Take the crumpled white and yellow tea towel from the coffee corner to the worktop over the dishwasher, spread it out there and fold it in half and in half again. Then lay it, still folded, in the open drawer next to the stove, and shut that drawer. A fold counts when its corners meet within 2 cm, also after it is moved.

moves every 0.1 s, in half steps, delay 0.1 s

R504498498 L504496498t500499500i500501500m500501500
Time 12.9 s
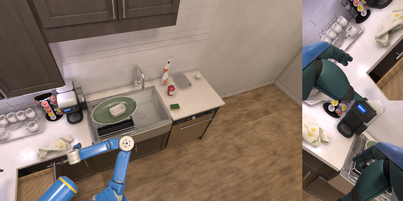C550 R394815383500600500475500597096t515488623i521606624m504606625e481771384 L278814337500600500525500403096t515512623i521394624m504394625e284824257

L505500510500502500500t500489501i500512501m500512500
L507508529500506500500i500513501
L513518554500510500500t500485501i500513501m500512500
L518526579500516500500t500487500i500512500m500512500
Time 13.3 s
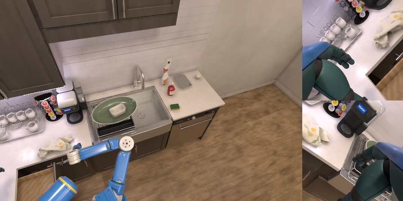C550 R394815382500600500475500597096t515488623i521606624m504606625e481771384 L279815341500600500522500403082t515502624i521406625m504404625e284823258

L521530592502518501500t500487500i500511500m500512500
L522532598502520501500t500489500i500510500m500512500
L522532601502520501500i500502500m500502500
L522532601503520499500t501481498i500510499m500505499
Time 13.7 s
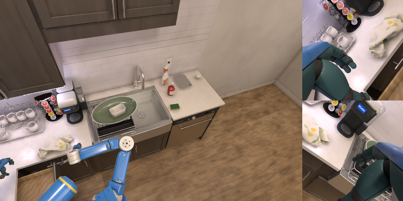C550 R394815383500600500475500597096t515488623i521606624m504606625e481771384 L283822360500600499510499400054t515488624i521419626m504418625e281818265

L522532601503520499500t500495500i500505500
L522532601503520499500t501484497i500514498m500509499
L521532602502520501500t499508500i500496500m500501500
L521534602502520501500m500499501
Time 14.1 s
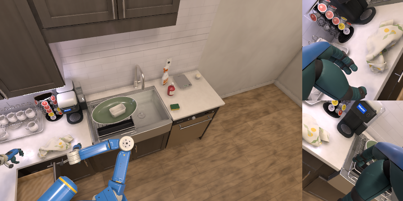C550 R394815383500600500475500597096t515488623i521606624m504606625e480770384 L286829380500600499496499400034t516475623i521429625m504423624e279815280

L523534604503520499500i500492501
L524532602503520499500t500506501
L524532602502520501500
L524532602502520501500
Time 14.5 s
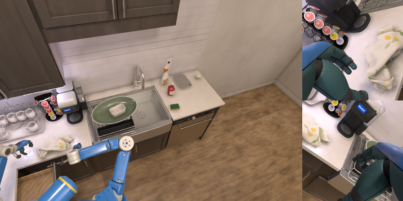C550 R394815383500600500475500597096t515488623i521606624m504606625e480770384 L290837401500600499482500402049t515485624i521421626m504421625e283820300

L524532599502520501500
L521530595502518501500
L519526580502516501500
L517518559502512501500
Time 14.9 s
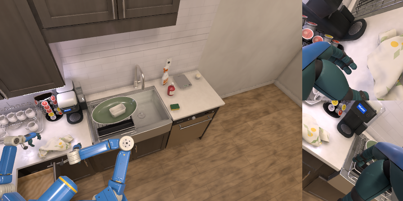C550 R394815383500600500475500597096t515488623i521606624m504606625e480770384 L294844421500600499469499405050t515486624i521421626m504421625e291822320

R502496497 L510510535
L506500513502502501500
hold
hold
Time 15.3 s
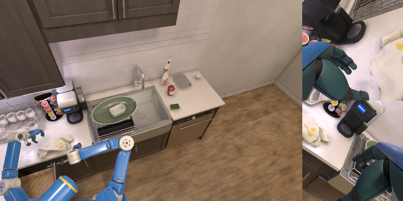C550 R394815383500600500475500597096t515488623i521606624m504606625e480770384 L295846428500600500465500406050t515486624i521421626m504421625e296821328

hold
hold
hold
L504494498
L505494496
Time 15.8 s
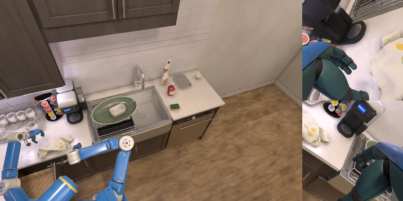C550 R394815383500600500475500597096t515488623i521606624m504606625e480770384 L295846428500600500465500406050t515486624i521421626m504421625e296821328

hold
L502496497
hold
hold
B501500500
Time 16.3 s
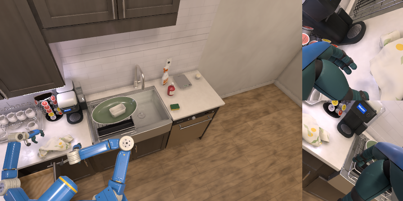C550 R394815383500600500475500597096t515488623i521606624m504606625e480770384 L295846428500600500465500406050t515486624i521421626m504421625e296821328

B508497500
B522491500
B536486501
B544482502
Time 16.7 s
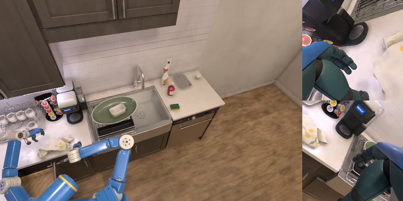C550 R394814387501600501475499597096t515488623i521606624m504606625e481770388 L295845432500600501465501406050t515486624i521421626m504421625e296821333

B547481501
B545483501
B537486501
B523491500
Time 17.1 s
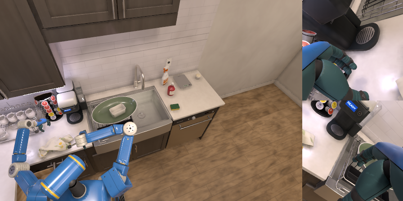C550 R398816413500600499475501597096t515488623i521606624m504606625e484771410 L299846457500600499465499406050t515486624i521421626m504421625e299821354

hold
hold
hold
hold
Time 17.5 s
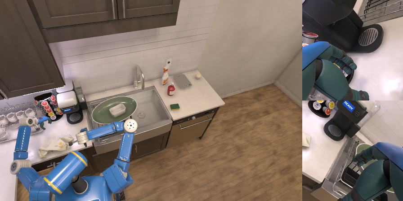C550 R398815414500600500475500597096t515488623i521606624m504606625e484770416 L299845459500600500465500406050t515486624i521421626m504421625e299821359

hold
hold
hold
hold
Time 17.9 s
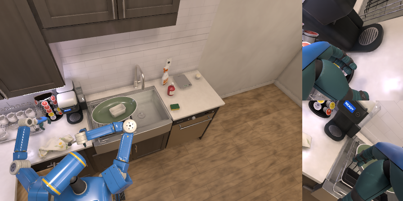C550 R397815415500600500475501597096t515488623i521606624m504606625e484770416 L298846459500600500465500406050t515486624i521421626m504421625e299821359

hold
hold
hold
L506502499496494499500i500499500m500499500
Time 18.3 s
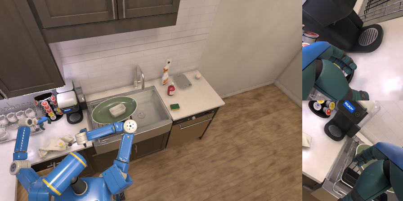C550 R398815414500600500475500597096t515488623i521606624m504606625e484770416 L299846459500600500465500406050t515486624i521421626m504421625e299821359

L510504495490490501500
L514508493484484502500
L515510491483480501500m500499500
L517512489481478500500
